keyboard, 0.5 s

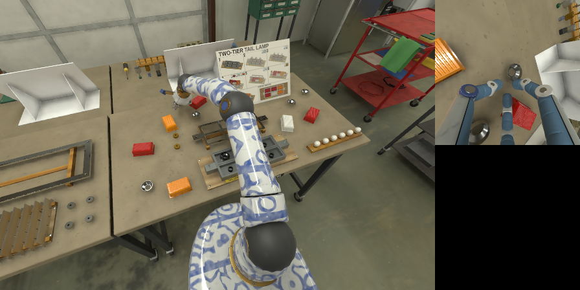R -201 641 778, -31 81 50, 53 -30 80, 21, tips 0 -18 147, 16 9 147, -16 9 147. Base. Camera 1548, 0 79 61, 100 0 0

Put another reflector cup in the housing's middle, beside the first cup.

> a2 f9 w3 j1
